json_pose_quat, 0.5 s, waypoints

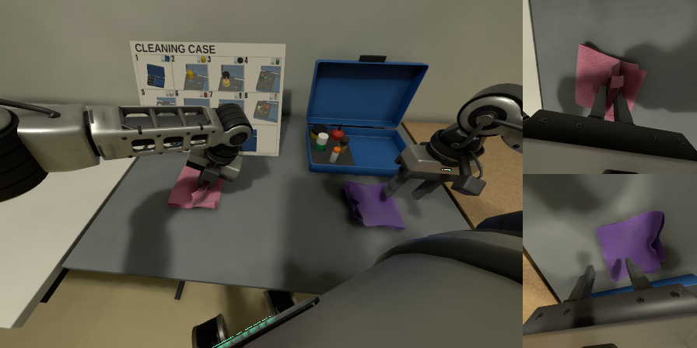R 206 -427 843, 1 3 -100, 47 88 3, 55. L 441 -11 807, 21 40 -89, -42 -79 -45, 14. Base. Head -23 50. Camera 111 -30 1197, 59 -25 -77, -39 -92 0
{"right": {"position": [0.206, -0.427, 0.843], "rotation": [0.002, 0.243, 0.970, 0.015], "gripper": 0.055}, "left": {"position": [0.441, -0.011, 0.807], "rotation": [0.226, -0.944, 0.235, -0.056], "gripper": 0.014}, "base": [0.000, 0.000, 0.000], "head": [-0.403, 0.872]}

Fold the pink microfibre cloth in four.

{"right": {"position": [0.206, -0.426, 0.842]}, "left": {"position": [0.421, -0.046, 0.807], "rotation": [0.060, -0.968, 0.244, -0.014], "gripper": 0.020}, "base": [0.000, 0.000, 0.001]}
